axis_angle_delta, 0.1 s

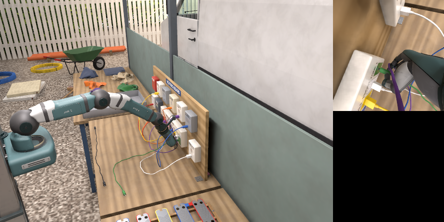R 830 -10 112, 66 48 -58, -16 -66 -73, 2, tips 17 34 107, 18 57 108, 6 45 62. Base. Camera 16 -1228 964, 49 78 -40, 84 -54 -4

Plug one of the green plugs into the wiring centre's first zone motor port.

position: 0.5 -0.2 0.1; rotation: -0.71 -0.69 -0.15 0.1; gripper: 0.0; thumb: 0.2 0.8 -0.4; index: 0.2 -0.8 -0.4; middle: 0.0 0.0 0.0
base: 0.0 0.0 0.0
